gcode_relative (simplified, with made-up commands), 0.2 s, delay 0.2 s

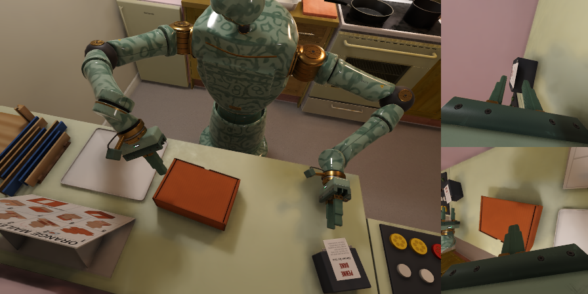R 677 -102 154, 19 50 -84, 35 -84 -42, 0. L 649 408 71, 100 5 -7, -7 0 -100, 33. Base. Camera 928 125 711, -56 -13 -82, -28 96 4

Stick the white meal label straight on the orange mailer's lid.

T2 G91 G1 X22.2 Y1.1 Z-3.8
